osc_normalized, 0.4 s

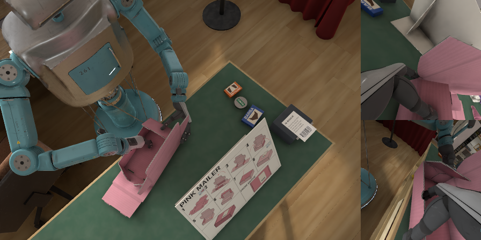R 443 -100 829, -4 -20 -98, 27 94 -20, 96, tips 15 -8 123, 21 106 124, 5 106 125. L 520 55 879, 20 -96 -17, -75 -26 60, 89, tips 15 4 125, 22 -97 127, 6 -103 125. Base. Camera 876 -110 1949, -33 20 -92, 68 73 -9

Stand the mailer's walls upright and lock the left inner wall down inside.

[0.000, 0.000, 0.000, 0.000, 0.000, 0.000, -1.00, 0.000, 0.000, 0.000, 0.000, 0.000, 0.000, 0.001, 0.012, 0.000, -0.035, -0.029, -0.061, 0.217, -0.295, 0.033, -0.81, 0.000, 0.000, 0.000, 0.000, 0.000, 0.000, 0.000, 0.000, 0.000, 0.000, 0.000, 0.000]
